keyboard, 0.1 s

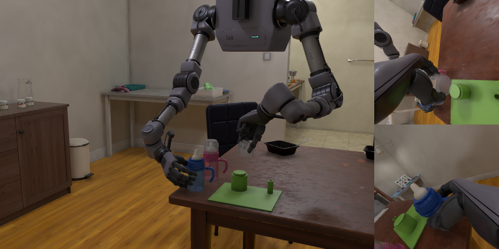R 29 413 1214, 91 34 -24, -25 0 -97, 52, tips 15 14 124, 24 81 126, 5 82 125, -14 81 122, -34 75 109. L 208 320 1216, -36 93 -10, 24 -1 -97, 44, tips 14 -16 124, 23 -76 125, 5 -76 125, -12 -42 56, -28 -40 51. Base. Camera 475, 0 19 98, 100 0 0

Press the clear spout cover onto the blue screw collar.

R> x15 L> a20 r11 s1 q1 x15
